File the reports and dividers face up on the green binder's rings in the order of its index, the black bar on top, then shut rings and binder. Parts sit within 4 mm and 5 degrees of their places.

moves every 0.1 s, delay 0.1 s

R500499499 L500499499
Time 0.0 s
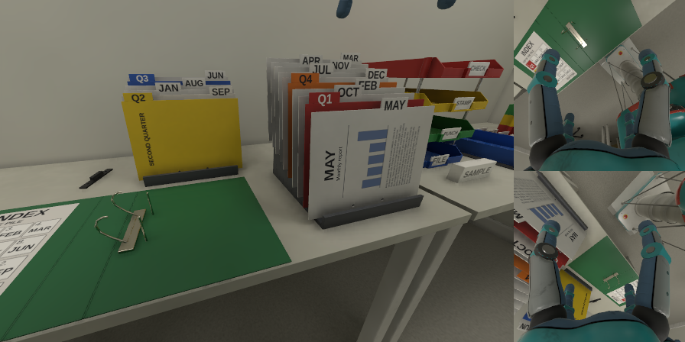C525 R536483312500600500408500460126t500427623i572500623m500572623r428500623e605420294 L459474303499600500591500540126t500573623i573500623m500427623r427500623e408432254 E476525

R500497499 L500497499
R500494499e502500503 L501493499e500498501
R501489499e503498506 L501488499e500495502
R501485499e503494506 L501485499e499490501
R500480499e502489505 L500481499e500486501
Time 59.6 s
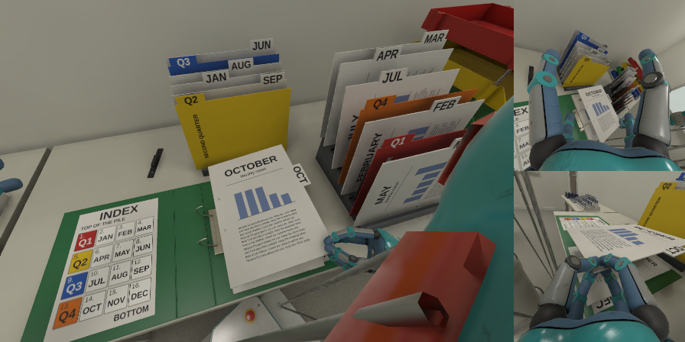C552 R536600280402512518521559578001t500493621i507500623m500508622r493500622e616528257 L423538288552519583510402516126t500573623i573500623m500427623r427500623e396522172 E460552

hold
hold
hold
R500500500i461501451m501462460r536501462
R500502499501501500500i461501451m501462460r536501462
R500504498i461501451m501462460r536501462
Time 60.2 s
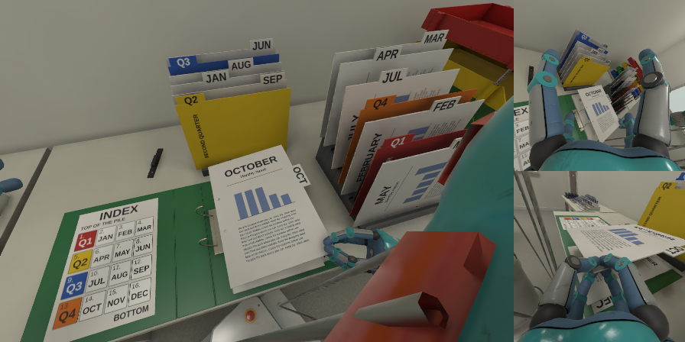C552 R536601280402512518521559578001t500493621i507500623m500508622r493500622e616529257 L423538288552519583511402516126t500573623i573500623m500427623r427500623e396522172 E460552

R501505498501501500500i461501451m501462460r536501462
Ri461501451m501462461r536501463
R500500500
hold
hold
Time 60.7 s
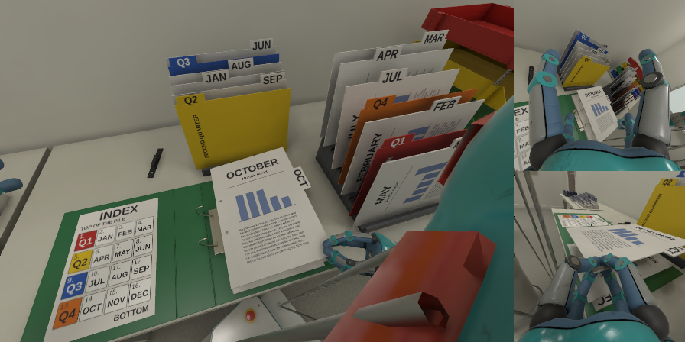C552 R536603279403512519523558578001t500493621i507500623m500508622r493500622e614530256 L423538288552519583510402516126t500573623i573500623m500427623r427500623e396522172 E460552

Rt501524482i461501451m501462461r536501463
Ri461501451m501462461r536501463
Ri461501451m501462461r536501463
R500499499i461501450m501462460r536501462
R500500499500500502500i461501450m501462460r536501462
R501501499t501524481i461501450m501462460r536501463
R500501499
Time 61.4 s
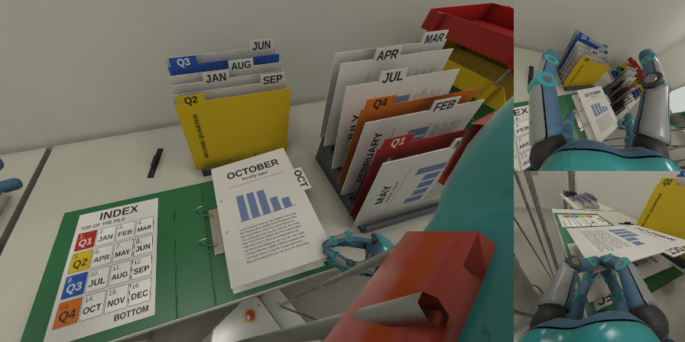C552 R536603279402511519522559578002t500493622i507500623m500508622r493500622e613531256 L423538288552519583510402516126t500573623i573500623m500427623r427500623e396522172 E460552

R500503499
R500504499
R500506500i461501450m501462461r536501463
R500508500i461501450m501462461r536501463
R500510500t501524482i461501450m501462461r536501463
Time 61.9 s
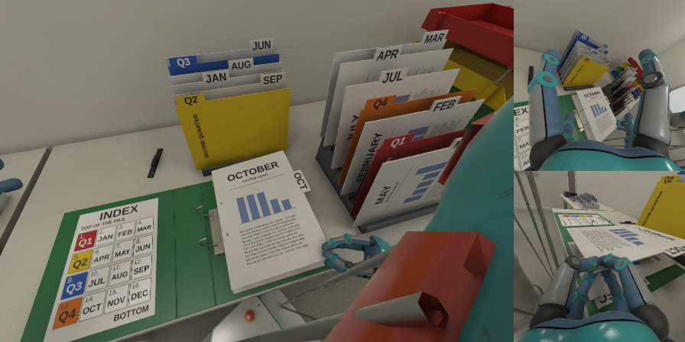C552 R536607279402511519522559578002t500493621i507500623m500508622r493500622e610533257 L423538288552519583510402516126t500573623i573500623m500427623r427500623e396522172 E460552

R500513499t501524482i461501450m501462461r536501463
R499514499t501524482i461501450m501462461r536501463
R500514499t501524482i461501450m501462461r536501463
R500513500t501524481i461501449m501462460r536501463
R500510500i461501449m501462460r536501463
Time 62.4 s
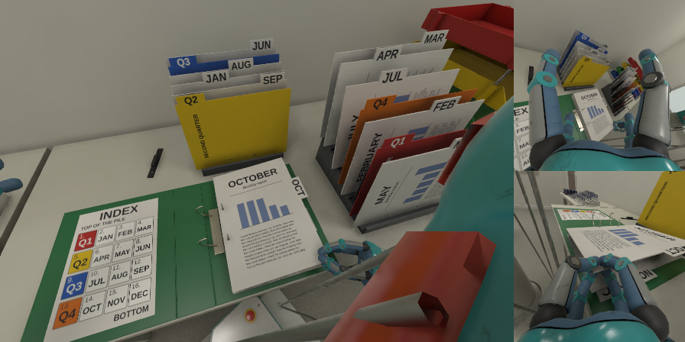C552 R536614279402511519522559578002t500493622i507500623m500508622r493500622e601538259 L423538288552519583510402516126t500573623i573500623m500427623r427500623e396522172 E460552

R500505500i461501449m501462460r536501463
Rt501524482i461501449m501462461r536501463
Rt501524482i461501449m501462461r536501463
Rt501524482i461501449m501462461r536501463
R500499500500500500500t501519487i465501464m501468473r530501474
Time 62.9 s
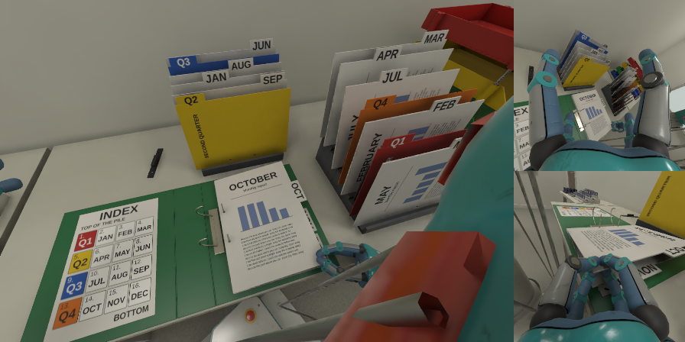C552 R536617279402511519522559578002t500493622i507500623m500508622r493500622e599540260 L423538288552519583511402516126t500573623i573500623m500427623r427500623e396522172 E460552

Rt500507496i485501491m501487493r512501493
Rt500499500i501500500m500501500r499500500
Rt500498500i502500500m500502500r498500500
Rt500497500i503500500m500503500r497500500
Rm500502499
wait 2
Rt500500499
hold
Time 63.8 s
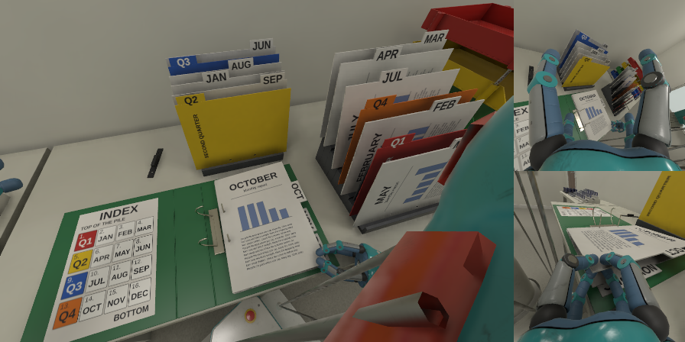C552 R536617279402511519522559578010t500489621i510500623m500512623r489500622e599540260 L423538288552519583510402516126t500573623i573500623m500427623r427500623e396522172 E460552

Rm500499500
Rr500500499
hold
R501498499
R504498498
R508499496
R514499493r501500500
R519497491t500499500i502500499m500500499r499500500
R522492491501497499500
